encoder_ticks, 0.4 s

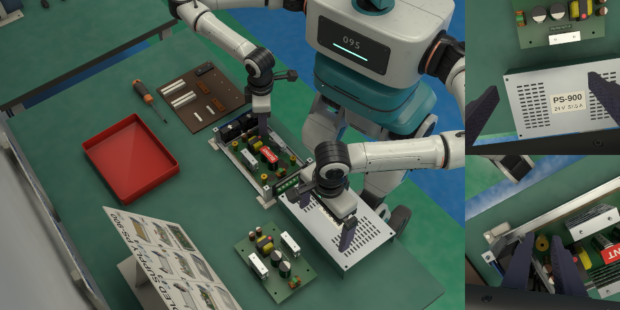R joints 94 47 -98 134 -92 84 137, 312 -158 48, 0 1 -100, 77 64 1, 24. L joints 112 34 -105 84 -72 90 -148, 519 192 166, 0 0 -100, -26 -97 0, 128. Torso joints 299. Base. Camera 1035 475 1267, -40 -43 -81, -65 75 -8
3121,2588,928,3575,1005,3002,3605,24,3322,2435,855,2999,1229,3071,368,128,299,0,0,2048

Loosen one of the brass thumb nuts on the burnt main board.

3107,2589,942,3574,1001,3011,3953,0,3322,2435,855,2999,1229,3070,368,128,300,0,0,2048
